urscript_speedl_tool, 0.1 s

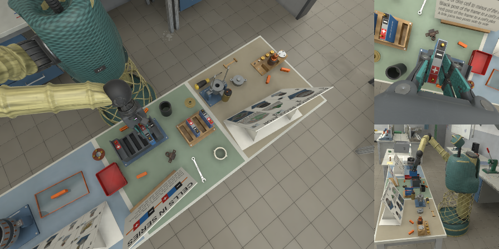R -176 728 204, 17 95 -26, -82 -1 -58, 22. Base. Camera 960, 1 95 30, 100 -1 0

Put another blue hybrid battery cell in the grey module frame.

speedl(in_tool([-0.083, 0.227, -0.036, 0.08, -0.12, 0.01]), a=5)
rq_move(255)
set_base([0.000, 0.000, 0.00])
